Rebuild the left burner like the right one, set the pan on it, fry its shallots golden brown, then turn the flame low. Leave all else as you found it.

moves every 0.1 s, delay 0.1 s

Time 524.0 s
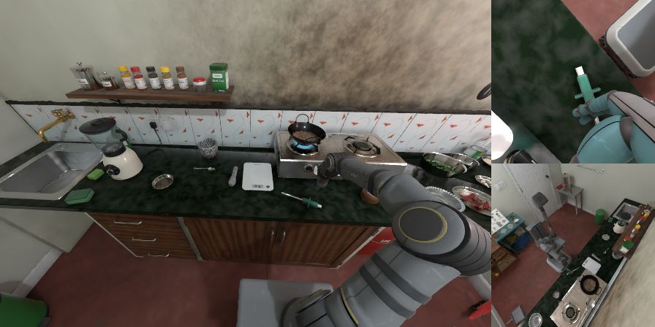C541 R584633381505547588497588453081t513489603i518589604m503589605e577561279 E503541

hold
hold
hold
hold
hold
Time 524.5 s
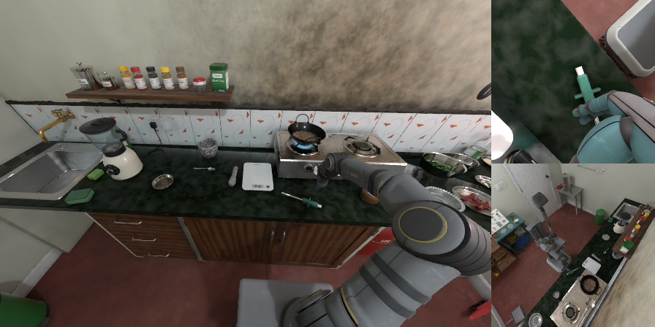C541 R584633381505547588497588453081t513489603i518589604m503589605e577561279 E503541

hold
hold
hold
hold
hold
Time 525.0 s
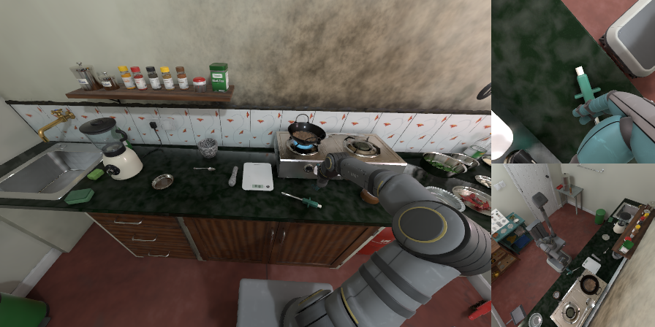C541 R584633381505547588497588453081t513489603i518589604m503589605e577561279 E503541

hold
hold
hold
hold
hold
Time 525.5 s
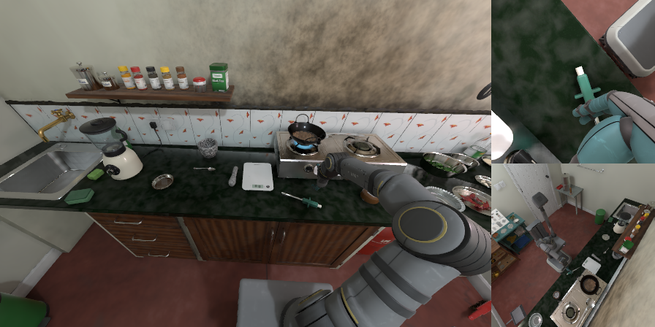C541 R584633381505547588497588453081t513489603i518589604m503589605e577561279 E503541

hold
hold
hold
hold
hold
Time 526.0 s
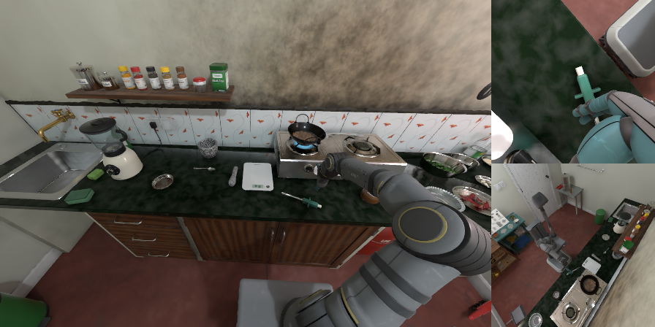C541 R584633381505547588497588453081t513489603i518589604m503589605e577561279 E503541

hold
hold
hold
hold
hold
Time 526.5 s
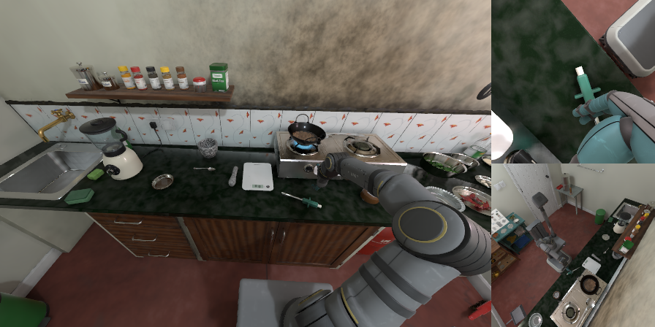C541 R584633381505547588497588453081t513489603i518589604m503589605e577561279 E503541

hold
hold
hold
hold
hold
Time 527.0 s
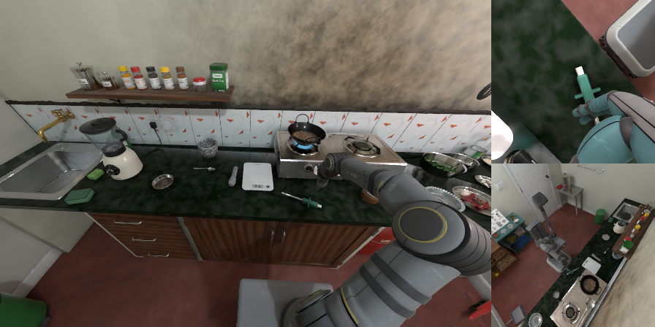C541 R584633381505547588497588453081t513489603i518589604m503589605e577561279 E503541

hold
hold
hold
hold
hold
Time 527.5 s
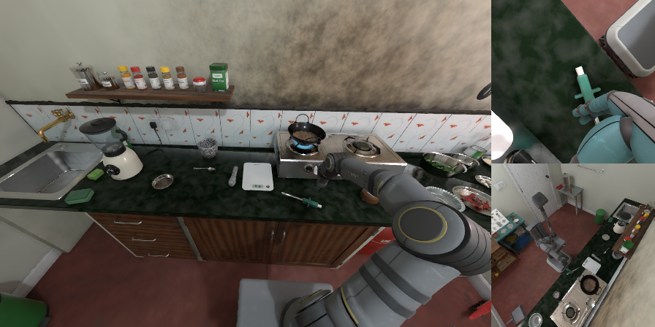C541 R584633381505547588497588453081t513489603i518589604m503589605e577561279 E503541

hold
hold
hold
hold
hold
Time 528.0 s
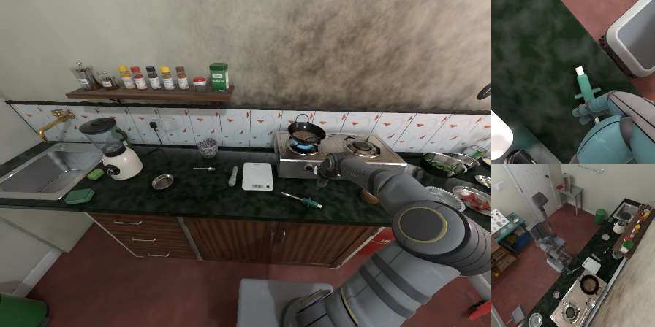C541 R584633381505547588497588453081t513489603i518589604m503589605e577561279 E503541

hold
hold
hold
hold
hold
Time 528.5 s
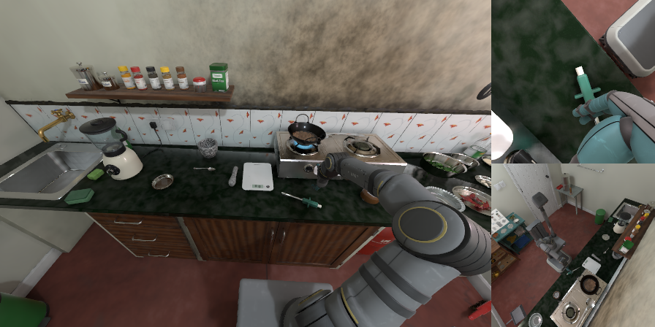C541 R584633381505547588497588453081t513489603i518589604m503589605e577561279 E503541

hold
hold
hold
hold
hold
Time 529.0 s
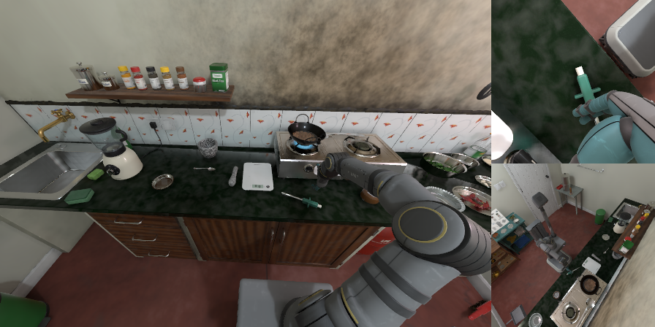C541 R584633381505547588497588453081t513489603i518589604m503589605e577561279 E503541

hold
hold
hold
hold
hold
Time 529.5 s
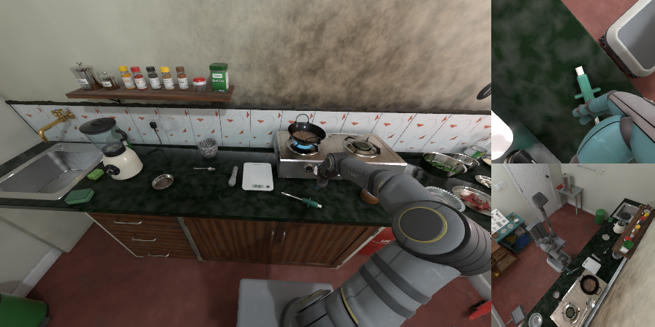C541 R584633381505547588497588453081t513489603i518589604m503589605e577561279 E503541

hold
hold
hold
hold
hold
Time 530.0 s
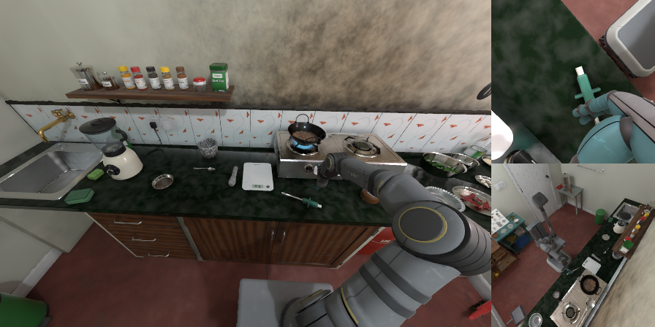C541 R584633381505547588497588453081t513489603i518589604m503589605e577561279 E503541

hold
hold
hold
hold
R500500501t500501500i500499500
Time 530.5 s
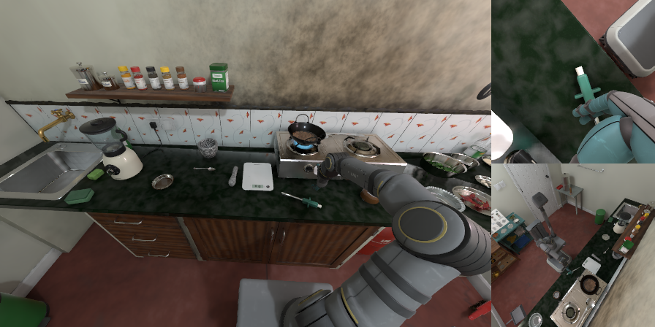C541 R584633381505547588497588453081t513489603i518589604m503589605e577561279 E503541

R500501502t500503501i500497501m500497500
R500502505t500507502i500495501m500495500
R501504507t500506501i500499500m500497500
R501505508t500505501
R501505509499500499500t500514502i500496501m500496501
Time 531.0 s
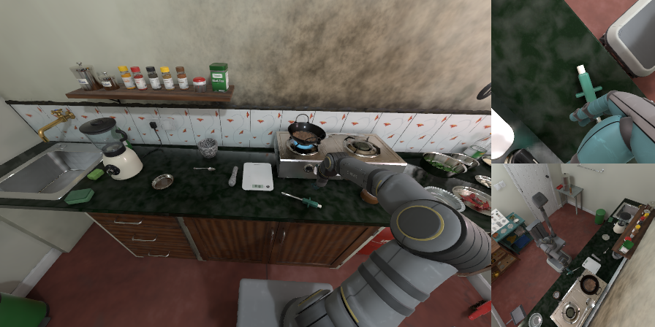C541 R584633383505547588497588453075t513496605i518581607m503585605e578562280 E503541

R500505509t500503500i500501499m500494501
R500505509500499499500i500499498m500495500
R501505509t500497498i500497498m500496499
R501505509500499499500t500500499i500495498m500496499
R500505509t500503499i500499499m500495500
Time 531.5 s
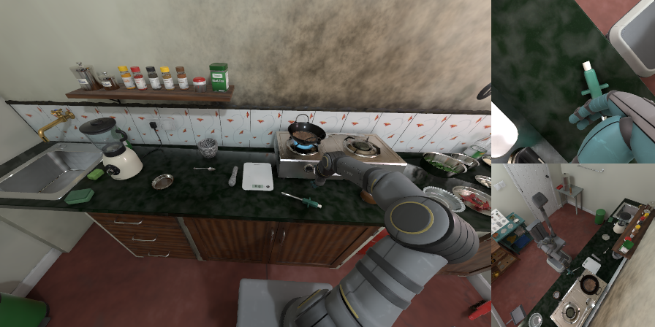C541 R584636386505548588499588452064t513501605i518576606m503579605e578565284 E503541

R500505509t500505500i500495500m500495501
R500505509t500505500i500495500m500495500
R501505509500500499500t500506500i500494500m500495500
R500505509t500505500i500495500m500495500
R501505509t500505500i500495500m500495500
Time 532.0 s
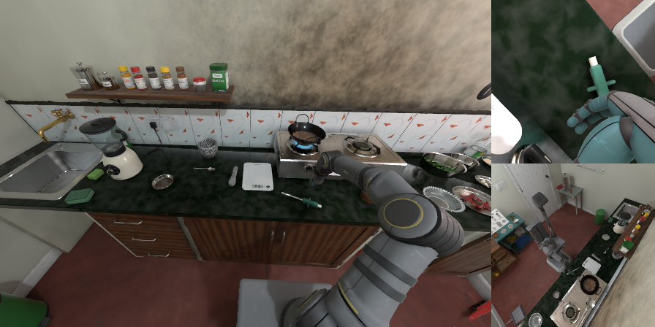C541 R584638390505548588500588452050t513507604i517570605m504571605e579567287 E503541

R501505508t500505500i500495500m500495500
R501505509t500505500i500495500m500495500
R500505509500499499500t500504500i500496500m500495500
R500506511t500504500i500496500m500495500
R500507512t500504500m500497500
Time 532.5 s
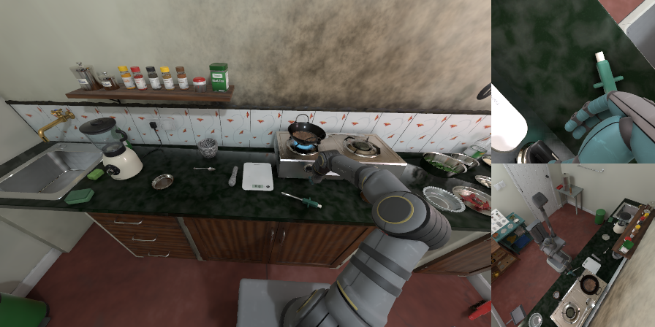C541 R584640393505548588501588452036t513514604i517562605m504563605e579570290 E503541

R501508514t500506499i500496499
R501508516t501516497i500489498m500495499
R501508516t500501500i500499500m500499500
R501507513i500504501m500501500
R501506510
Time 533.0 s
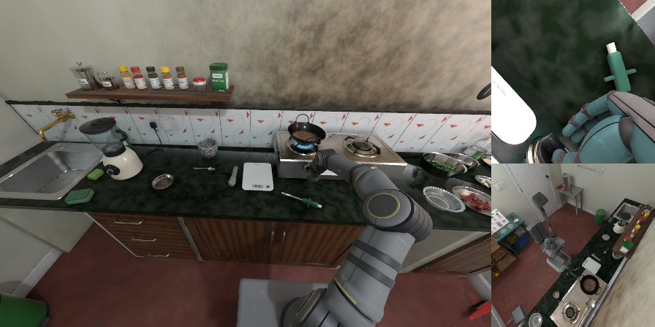C541 R584643399505548588501588452022t513523603i517556605m504559605e579574296 E503541

hold
Rt500498500
Rt500499500i500495500m500495500
Rt500499501
Rt500498501i500495500m500495500
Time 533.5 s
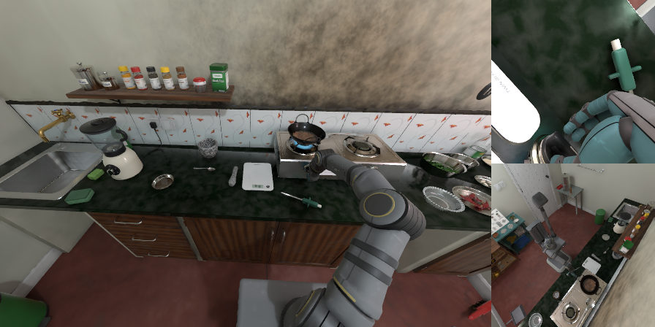C541 R585645403504548588502588452026t512520604i517558605m504558605e580578300 E503541

Ri500495500m500495500
Ri500495500m500495500
Ri500495500m500495500
Ri500495500m500495500
Ri500495500m500495500
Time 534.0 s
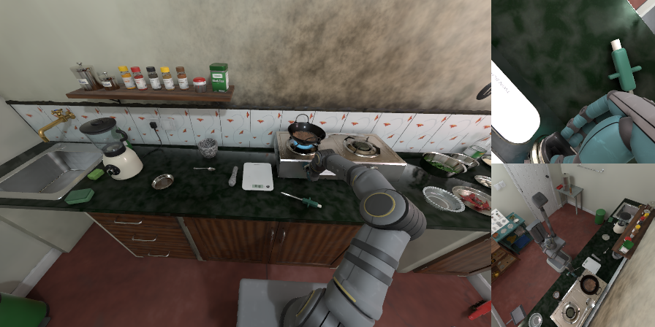C541 R585645403504548588502588452018t512520604i517550605m504550605e580578299 E503541

Ri500494500m500495500
Ri500499500m500497500
Rt502515497i499490496m500496498
Rt503529490i499482491m500492495
Rt505539481i499475485m501488492
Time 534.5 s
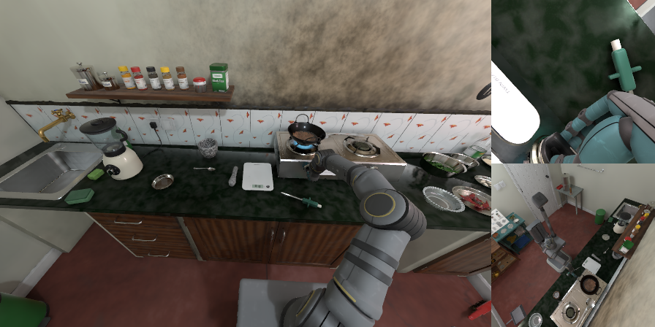C541 R585645403504548588502588452014t512520604i517547606m503547606e580578299 E503541

hold
Rt506540481i499473485m500486493
Rt505539481
hold
hold
